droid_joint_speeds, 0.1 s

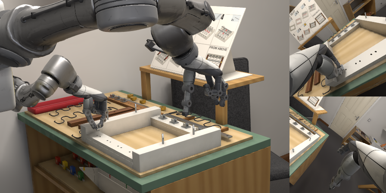R joints 55 103 -61 121 -107 48 -133, 504 -396 235, 0 0 -100, 100 -1 0, 104, tips 9 -10 133, 26 112 135, 7 113 135, -11 43 72. L joints 33 30 -70 137 2 -110 82, 451 60 88, 4 1 -100, -100 -1 -4, 2, tips 17 -38 134, 17 -64 135, 7 -49 68, -11 -47 61. Torso joints 749. Base. Camera -300 -1278 592, 56 79 -26, 81 -59 -5

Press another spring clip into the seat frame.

[0.00, 0.00, 0.00, 0.00, 0.00, 0.00, 0.00, 0.00, 0.000, 0.000, 0.000, 0.000, 0.000, 0.000, 0.000, 0.000, 0.000, 0.000, 0.000, 0.000, 0.00, 0.00, 0.00, 0.00, 0.00, 0.00, 0.00, 1.00, 0.000, 0.000, 0.000, 0.000, 0.000, 0.000, 0.000, 0.000, 0.000, 0.000, 0.000, 0.000, 0.000, 0.000, 0.000, 0.00]
